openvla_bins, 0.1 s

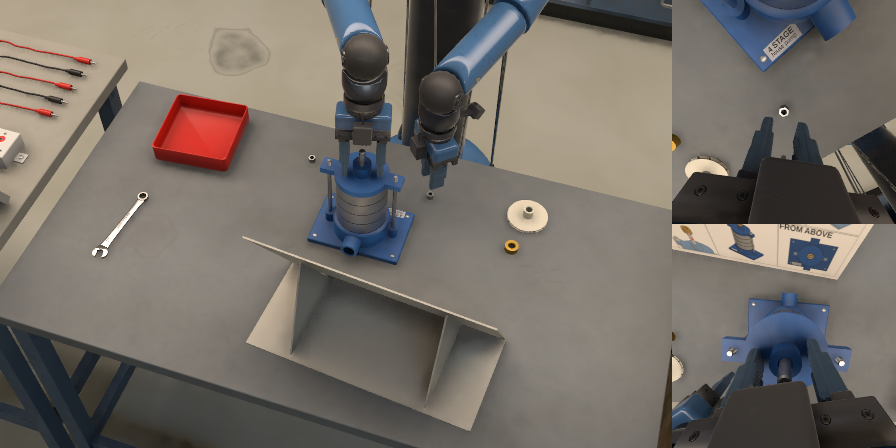R 47 -102 1645, 0 76 65, -100 -5 5, 52. L 188 -94 1790, 2 61 79, -35 -74 58, 26. Base. Camera 1426, -1 -61 -79

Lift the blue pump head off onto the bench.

128 128 128 128 128 128 33 128 128 128 128 128 128 71 128 128 128
